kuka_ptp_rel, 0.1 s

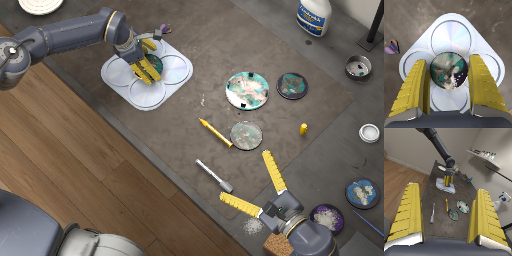R joints -10 28 42 116 -97 99 -107, 403 -401 275, 56 82 -7, 79 -51 34, 110. L joints 76 -1 -121 33 -64 49 -57, 786 -27 23, 18 -38 -91, -90 -44 0, 88. Camera -208 -490 1634, 45 16 -88, 29 -96 -2

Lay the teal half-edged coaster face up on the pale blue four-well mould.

R: PTP_REL {A1 0.00, A2 -0.01, A3 0.00, A4 0.06, A5 -0.01, A6 -0.01, A7 0.04}
L: PTP_REL {A1 0.03, A2 0.06, A3 -0.01, A4 0.12, A5 0.00, A6 -0.06, A7 0.06}
L: GRIP(110.1)
